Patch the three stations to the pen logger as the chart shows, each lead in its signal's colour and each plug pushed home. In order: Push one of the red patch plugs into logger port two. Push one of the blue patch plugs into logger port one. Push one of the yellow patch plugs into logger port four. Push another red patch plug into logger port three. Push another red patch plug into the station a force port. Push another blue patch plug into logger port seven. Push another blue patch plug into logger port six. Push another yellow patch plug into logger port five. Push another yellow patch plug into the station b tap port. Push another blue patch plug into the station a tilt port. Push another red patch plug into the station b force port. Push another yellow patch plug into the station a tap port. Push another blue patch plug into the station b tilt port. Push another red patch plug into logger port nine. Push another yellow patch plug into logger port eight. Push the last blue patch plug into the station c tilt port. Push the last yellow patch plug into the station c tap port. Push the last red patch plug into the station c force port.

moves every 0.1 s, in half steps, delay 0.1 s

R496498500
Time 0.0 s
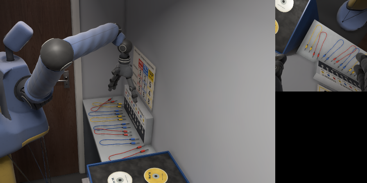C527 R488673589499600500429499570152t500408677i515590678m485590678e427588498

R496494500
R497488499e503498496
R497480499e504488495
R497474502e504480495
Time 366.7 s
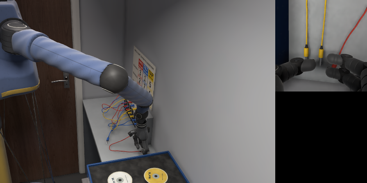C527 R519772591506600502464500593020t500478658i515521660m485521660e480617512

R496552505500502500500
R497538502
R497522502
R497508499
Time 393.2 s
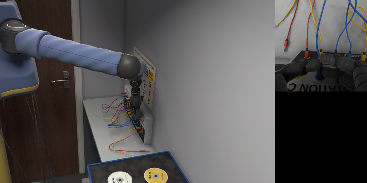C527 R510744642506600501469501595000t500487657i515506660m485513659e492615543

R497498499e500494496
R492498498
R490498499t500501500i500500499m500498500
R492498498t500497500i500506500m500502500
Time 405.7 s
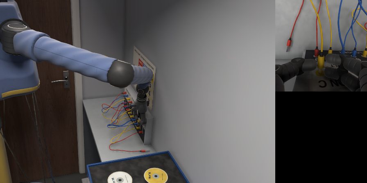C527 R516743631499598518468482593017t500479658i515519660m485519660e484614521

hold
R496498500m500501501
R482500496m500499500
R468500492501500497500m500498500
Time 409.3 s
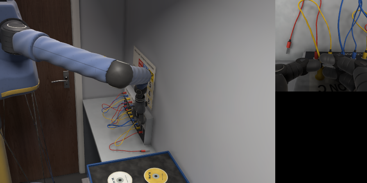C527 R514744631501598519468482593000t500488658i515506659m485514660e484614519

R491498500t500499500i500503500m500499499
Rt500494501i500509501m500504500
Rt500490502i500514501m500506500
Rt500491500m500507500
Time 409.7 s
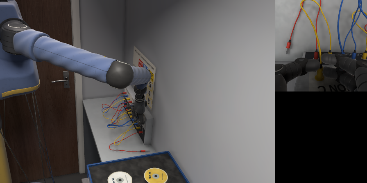C527 R513744630500598519468483593010t500483659i515513660m485517660e484614519

Rt500495500i500507500m500504500
hold
hold
hold
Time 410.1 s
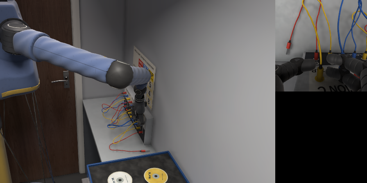C527 R513744630500598519468482593020t500478659i515520660m485520660e483615519

hold
hold
hold
hold
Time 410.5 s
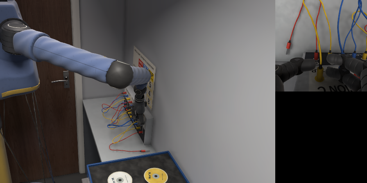C527 R513744630500598519468482593020t500478659i515520660m485520660e483615519

R490478499
R488460495499500498500
R499456482493500499500
R516464466487500501500e504474503
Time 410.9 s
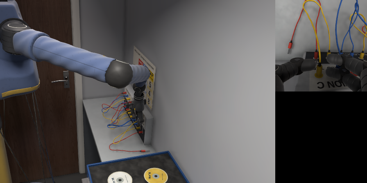C527 R513737627501599516467486593020t500478659i515520660m485520660e483612517

R530480442483494498500e501476502
R540498423481490495500e498486492
R536528421485488494500e495502491
R527556433490488494500
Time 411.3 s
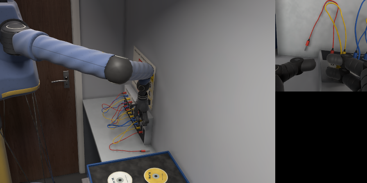C527 R521740611503600505460497592020t500478659i515520660m485520660e482609515

R519570455493492495500
R508582473
R502580487498498497500
R499574489e503534514
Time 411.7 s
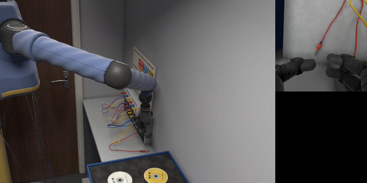C527 R523758606505600502457500590020t500478659i515520660m485520660e482616517

R500560491e504528516
R500542496e501522511
R496522497
hold
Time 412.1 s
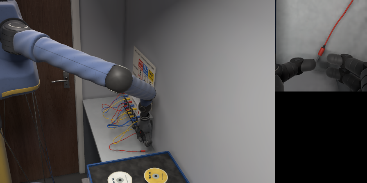C527 R524766605505600502457500590020t500478659i515520660m485520660e483620519

hold
hold
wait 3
R497496502
hold
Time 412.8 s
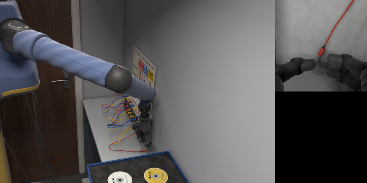C527 R524766605506600503457500590020t500478659i515520660m485520660e483620519

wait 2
R497518502500508500500t500497500i500504500m500504500
R496538500500516500500
R495552498500518500500t500497500i500503500m500503500
R497552499499514498500
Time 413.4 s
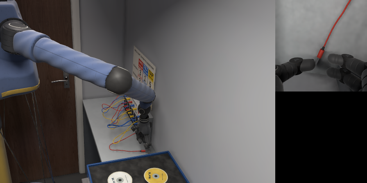C527 R523772605505600502464500593026t500476659i515524660m485524660e483624521

R496546500499508498500
R497530502
R497520499e504510511
R497516499
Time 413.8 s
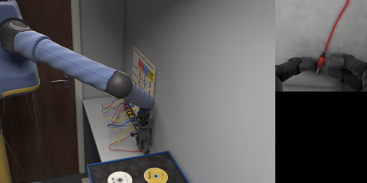C527 R523782605506600501470500595027t500475659i515524660m485524660e484629524

hold
hold
R497500499t500506500i500497501m500496500
Ri500496501m500495500
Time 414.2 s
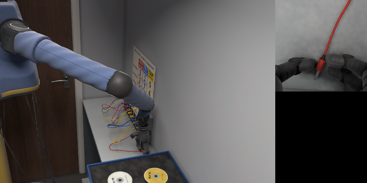C527 R523784605506600502470500595023t500477659i515522659m485522660e484629525

Rt500506500m500495500
Ri500496501m500495500
Rt500502500i500496501m500495500
R498494501t500502500i500496501m500495500
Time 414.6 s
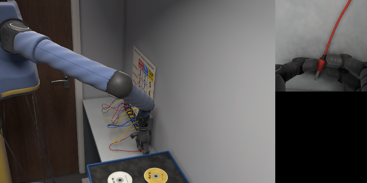C527 R523784605506600502470500595013t500482659i515517659m485516660e484629525

R498488501t500503500i500496501m500495500
Rt500504500i500495500m500495500
Rt500504500i500495500m500495500
Rt500499500i500500499m500498500
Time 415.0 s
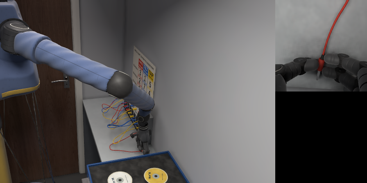C527 R523783605506600502469500595007t500484660i515514661m485512661e484629524

Rt500502497i500498498m500498498
R496496497t500506496i500495497m500496497
R498496485t500509495i500493497m500494496
R502496474
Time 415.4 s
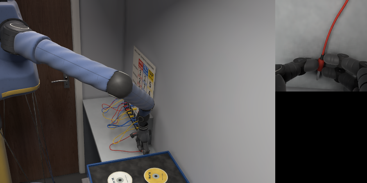C527 R524783603506600502469500595006t500484659i515513660m485512660e483629523

R500498479t500509495m500492496
hold
hold
hold
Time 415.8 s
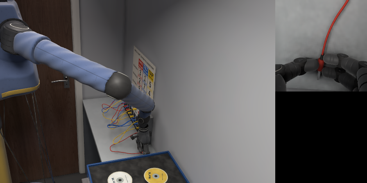C527 R524783601506600502469500595006t500484659i515513660m485512660e482628521

Rt500504497i500497498m500496498
Rt500499500i500499500m500499500
Rt500498500i500502500m500502500
Rt500497500i500503500m500503500
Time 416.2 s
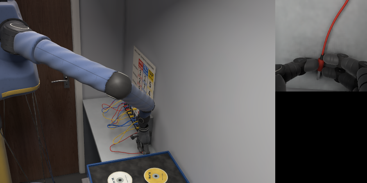C527 R524783601506600502469500595008t500483659i515514660m485512660e482628521

Rt500496500i500505500m500505500
Rt500495500i500506500m500507500
Rt500497500
hold
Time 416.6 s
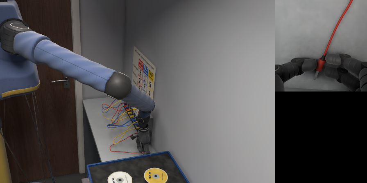C527 R524783601506600502469500595019t500478659i515520660m485519660e482628521

hold
hold
R498494501500502500500
R498492501500506500500
R500494500500510500500
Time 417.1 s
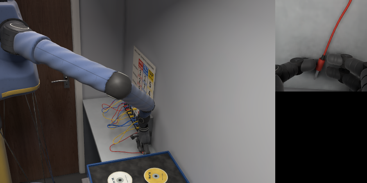C527 R524782601506600502472500596020t500478659i515520660m485520660e482628521

R502496499500516500500
R503500501500516500500
R498508501
R497510502
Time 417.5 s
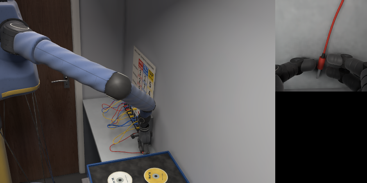C527 R525783601506600501480500598020t500478659i515520660m485520660e482630522

hold
hold
Rt500505500i500497501m500496500
Rt500506500i500496501m500495500
R497498499m500495500
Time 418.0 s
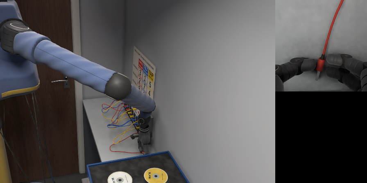C527 R525784601505600501480500598016t500480659i515518659m485519660e482630522

R497494499t500504500i500496501m500495500
R497488499t500498500i500501501m500495500
Rm500498500
Rt500502498i500498498m500498498
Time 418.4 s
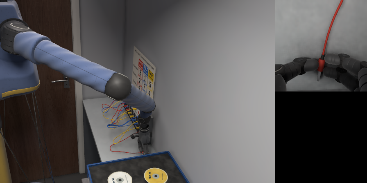C527 R525783601506600501480500598011t500482659i515517660m485513661e482630521

Rt500507496i500494497m500496497
Rt500509496i500492497m500494497
R498496501t500500501i500501501m500499500
Rt500502499i500501500m500496498
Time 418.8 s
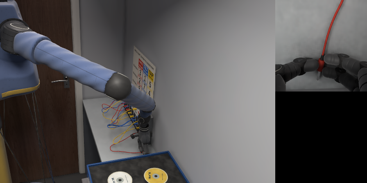C527 R525783601506600501480500598007t500484658i515514659m485513660e482630521

Rt500505497i500498499m500494497
hold
Rt500503499i500498500m500496499
Ri500499500m500495498
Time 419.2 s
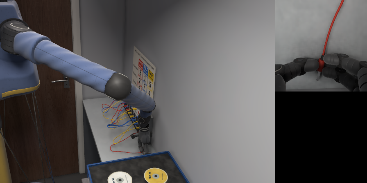C527 R525783601506600501480500598006t500484658i515513659m485513660e482629521

R495484503t500505497i500498499m500494497
R491460505e501480493
R487434505t500506497i500497499m500493497e498468485
R485412506499500503500e496458477
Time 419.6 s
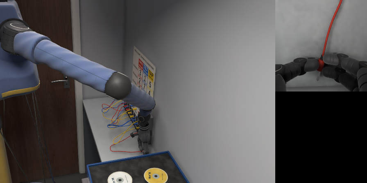C527 R524777601506600501480500598006t500484658i515513659m485513660e482625519

R483402507t500507496m500492496
R484400509499500503500t500508495i500496498m500491495
R480398509499500503500
R472402511497500504500t500509495m500490495e496458484
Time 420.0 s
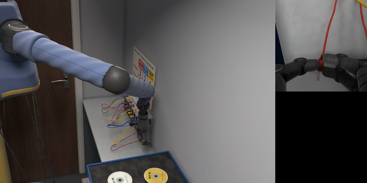C527 R520756603505600501480500598006t500484659i515512659m485513661e480616512

R453412514497498504500e498466492
R424432524497494504500e497474490
R400460530497490504500
R388486532497490502500
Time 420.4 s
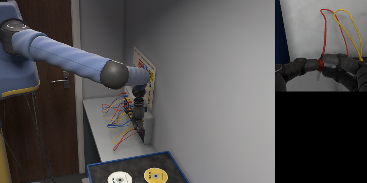C527 R508739606504600501477500597006t500484659i515512659m485513661e479610510

R385502541497488502500
R391502558497486502500e526510547
R429488578497484499500e537502575
R477474599497482499500e543496590
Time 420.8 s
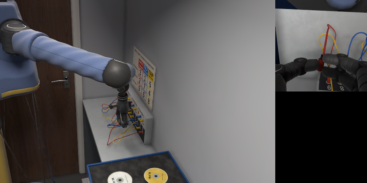C527 R484738619505600499466503594006t500485659i515512659m485513661e485611521

R517468609497484502500t500508496i500497499m500491495e544490604
R540474606497486502500t500506497i500498500m500492496e537492600
R547494593498490501500e528502587
R545518578500494500500t500506496i500498499e520512573
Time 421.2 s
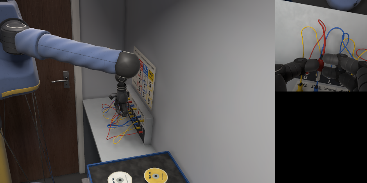C527 R490734639504600497457504590006t500485659i515512659m485513661e493610543

R535534559501496497500t500507496m500491495
R519538535i500497498
R512528518t500508495m500490494
R510510510t500509494i500496498
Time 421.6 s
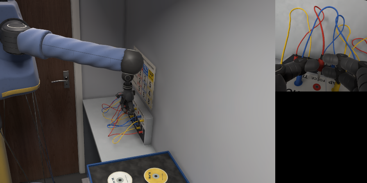C527 R497742651504600497455505589006t500485659i515512659m485513661e495614554

R506500503t500508496i500498499m500491495
R503498501t500506496
R501498502
hold
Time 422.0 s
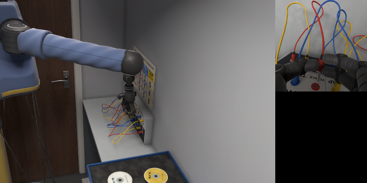C527 R499743652505600498455504589006t500485659i515512659m485513661e495615554

Ri500499499
hold
hold
hold
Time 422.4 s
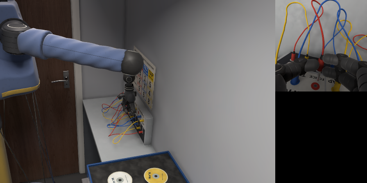C527 R499743652505600498455504589006t500485659i515512659m485513661e495615554

R506496503500504500500
R517496506500508500500
R518498508
R515498506499502498500
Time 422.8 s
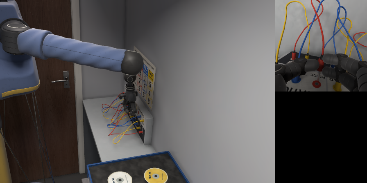C527 R502743653504600497458504591006t500485659i515512659m485513661e495615555

R515496506
R513496507
R513496507
R513498507t500507496
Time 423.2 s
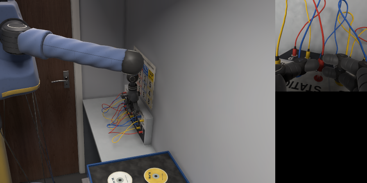C527 R505743654505600497458505591006t500485659i515512659m485513661e496615556

R510498506i500498500
Rt500509495i500497499m500490494
Rm500489494
Rm500490494
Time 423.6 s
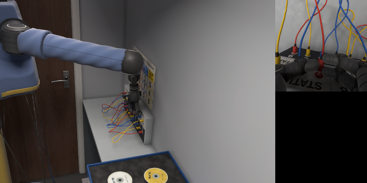C527 R507743654505600498458504591005t500485659i515512659m485513661e496615557

Rt500507496i500498499m500492496
Rt500502499i500499500m500497499
Rt500499500i500501500m500501500
Rt500498500i500502500m500503500
Rt500496500i500504500m500504500
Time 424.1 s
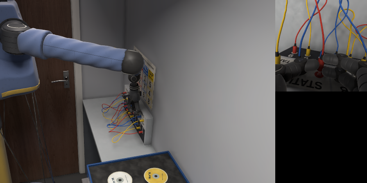C527 R507743654505600498458504591006t500484659i515512659m485513661e496615557

Rt500495500i500505500m500505500
Ri500507501m500508500
Ri500507501
R497498502500500500500i500506501m500507500
